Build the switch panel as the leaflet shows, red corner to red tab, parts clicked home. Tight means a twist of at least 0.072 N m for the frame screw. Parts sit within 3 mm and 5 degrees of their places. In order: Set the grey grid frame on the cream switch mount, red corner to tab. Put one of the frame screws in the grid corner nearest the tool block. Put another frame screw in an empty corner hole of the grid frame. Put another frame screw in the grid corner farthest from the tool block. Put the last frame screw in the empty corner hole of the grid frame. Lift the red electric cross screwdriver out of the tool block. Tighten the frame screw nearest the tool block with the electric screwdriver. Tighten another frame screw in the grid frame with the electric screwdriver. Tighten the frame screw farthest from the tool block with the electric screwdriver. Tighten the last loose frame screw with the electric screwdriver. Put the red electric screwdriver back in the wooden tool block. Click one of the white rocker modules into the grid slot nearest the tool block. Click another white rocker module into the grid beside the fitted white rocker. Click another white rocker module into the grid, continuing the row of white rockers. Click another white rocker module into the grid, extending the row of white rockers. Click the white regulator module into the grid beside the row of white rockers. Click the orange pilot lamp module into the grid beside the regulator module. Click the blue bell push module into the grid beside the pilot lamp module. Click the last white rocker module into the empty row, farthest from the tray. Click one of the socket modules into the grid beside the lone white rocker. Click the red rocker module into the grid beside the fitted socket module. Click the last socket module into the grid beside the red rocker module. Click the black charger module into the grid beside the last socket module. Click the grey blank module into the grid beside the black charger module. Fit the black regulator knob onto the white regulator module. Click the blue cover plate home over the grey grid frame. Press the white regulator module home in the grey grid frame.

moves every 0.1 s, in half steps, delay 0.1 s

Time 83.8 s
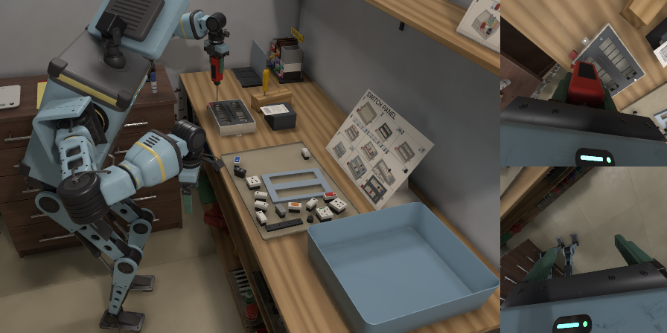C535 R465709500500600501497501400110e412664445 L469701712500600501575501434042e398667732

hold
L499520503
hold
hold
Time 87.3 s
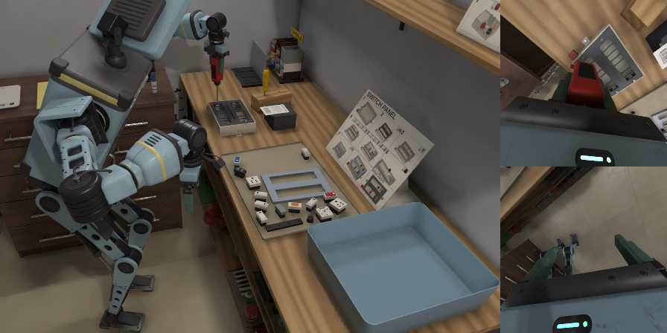C535 R465708500500600501497501400110e412664445 L469700713500600499576499435042e397668732

L515478451
Re502500499 L525488430500502500500e542478491
L531492409e555474485
L535492392500502500500e570472479
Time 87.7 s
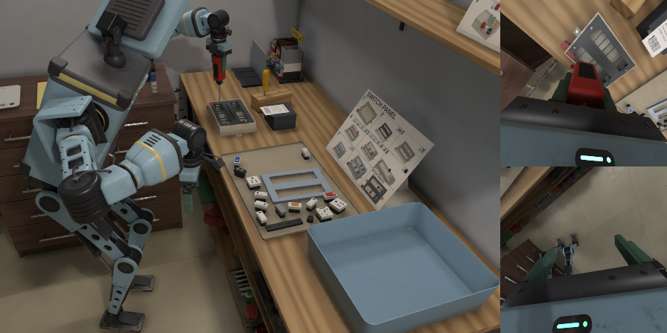C535 R465708500500600501497501400110e412664445 L473695700500600500575500434042e404664731

L538492385e576468473
L538490388497502499500
L531494399497504499500
L528500416
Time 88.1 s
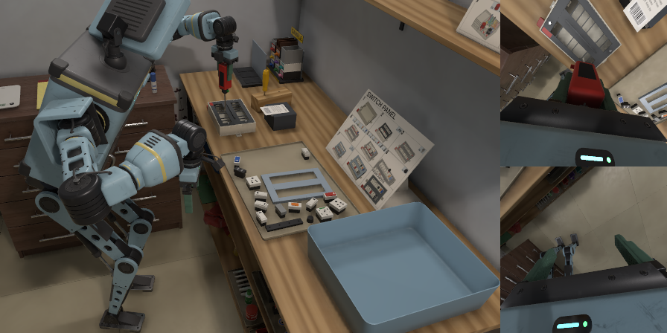C535 R465709500500600501497501400110e412665445 L481694676500600500574500433042e421658724

L520508443
L511516466
L504520485
L501518494
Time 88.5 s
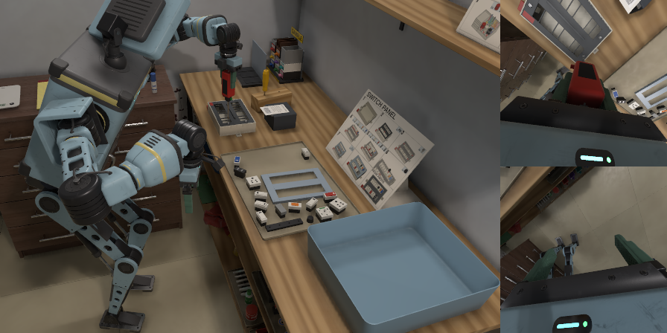C535 R465709500500600501497501400110e412665445 L484697665500600500574500433042e431655719

L500512500
hold
hold
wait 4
L499502503
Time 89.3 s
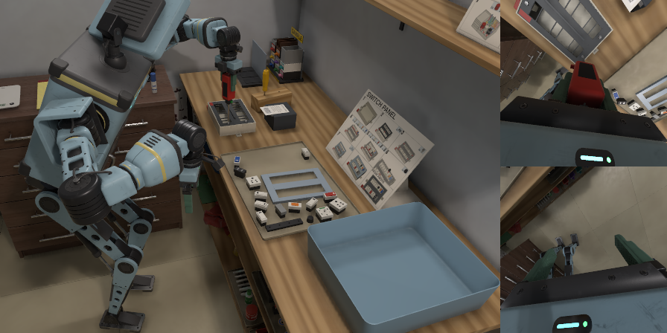C535 R465709500500600501497501400110e412665445 L484699664500600499574500433042e431656719

L499506506503500501500
L498510504
L498510501
L500512500
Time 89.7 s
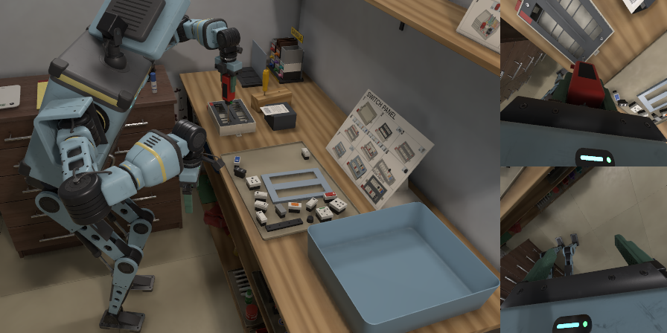C535 R465709500500600501497501400110e412665445 L484701665500600501574500433042e431657719

L500512500
L500514500
L500518500
hold
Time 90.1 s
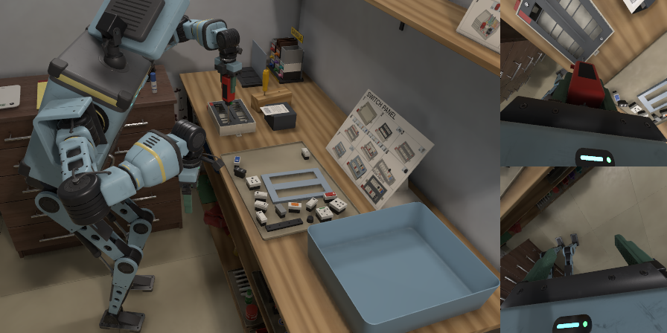C535 R465709500500600501497501400110e412665445 L484701665500600501574500433042e431657719

hold
L501518502
hold
L501520502
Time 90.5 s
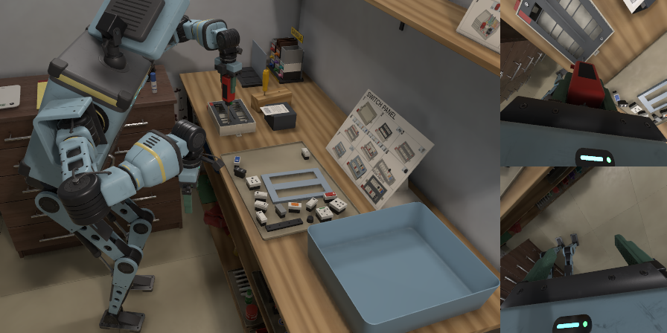C535 R465709500500600501497501400110e412665445 L484701665500600501574500433042e431657719

hold
hold
hold
hold
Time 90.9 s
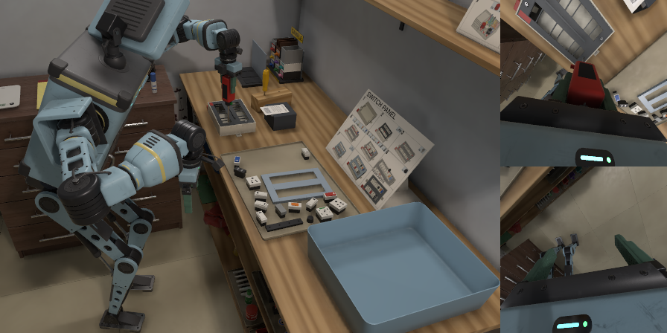C535 R465709500500600501497501400110e412665445 L484702665500600501574500433042e431658719

hold
L499520503
hold
L501520502
